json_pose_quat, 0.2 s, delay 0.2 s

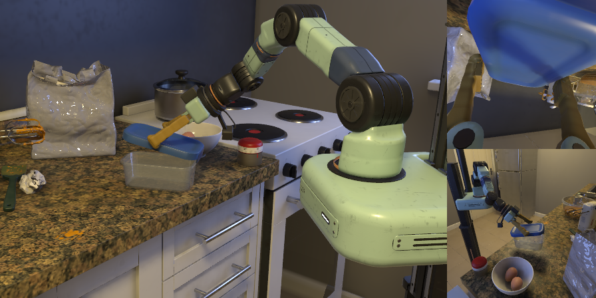R 345 -407 119, 75 -26 -61, 33 94 0, 97. Camera 419 783 459, -16 -94 -30, -99 16 3
{"arm": {"position": [0.345, -0.407, 0.119], "rotation": [0.435, 0.153, 0.885, -0.073], "gripper": 0.097}}

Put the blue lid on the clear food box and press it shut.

{"arm": {"position": [0.347, -0.407, 0.101], "rotation": [0.432, 0.156, 0.885, -0.076], "gripper": 0.087}}
